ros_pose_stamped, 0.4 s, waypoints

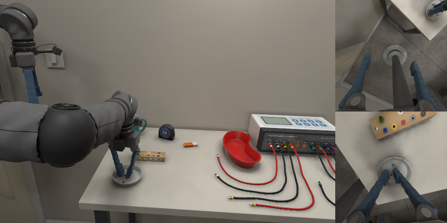R 570 -264 838, -1 2 -100, 50 -87 -2, 12. L 416 11 1074, 0 0 -100, -35 -94 0, 124. Camera 201 -815 1347, 67 64 -39, 70 -72 2
right_pose: {position: {x: 0.5704, y: -0.2636, z: 0.8382}, orientation: {x: -0.966, y: -0.258, z: 0.003, w: 0.010}}
right_gripper: {position: 0.0119}
left_pose: {position: {x: 0.4158, y: 0.0107, z: 1.0743}, orientation: {x: 0.984, y: -0.179, z: 0.000, w: 0.001}}
left_gripper: {position: 0.1240}

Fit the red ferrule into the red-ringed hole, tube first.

right_pose: {position: {x: 0.5709, y: -0.2642, z: 0.8367}, orientation: {x: -0.966, y: -0.258, z: 0.004, w: 0.010}}
right_gripper: {position: 0.0120}
left_pose: {position: {x: 0.4157, y: 0.0106, z: 1.0743}, orientation: {x: 0.984, y: -0.179, z: 0.000, w: 0.001}}
